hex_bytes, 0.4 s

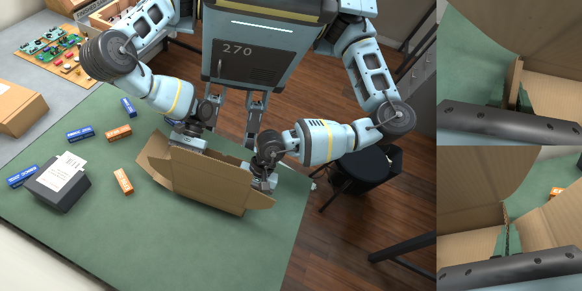R -39 726 395, -23 58 -78, -95 2 30, 2. L 174 739 314, -15 91 -39, -94 -1 34, 21. Base. Camera 777, 10 82 57, 99 -12 0

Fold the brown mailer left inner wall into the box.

800800800800800800FFF7EE8598117FE8017F4EEF800800800
